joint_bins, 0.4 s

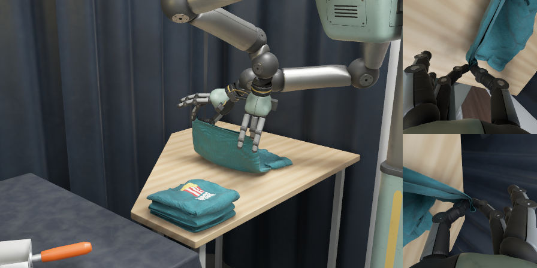R joints 13 13 -40 89 -3 -41 13, 621 3 905, 70 34 -63, 47 45 76, 0, tips 0 -8 145, 23 77 145, 0 8 148, -23 78 145. L joints 75 20 -116 117 -58 -40 -70, 367 22 907, 22 -16 -96, 32 -92 22, 0, tips 0 10 145, 23 -78 146, 0 -7 149, -23 -77 145. Torso joints 895. Base. Camera -479 1261 1353, 62 -73 -29, -76 -65 1

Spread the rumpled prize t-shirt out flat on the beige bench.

147 114 109 95 124 124 109 1 128 128 128 128 128 128 128 128 128 128 128 128 119 126 116 113 123 118 129 0 128 128 128 128 128 128 128 128 128 128 128 128 128 128 128 128
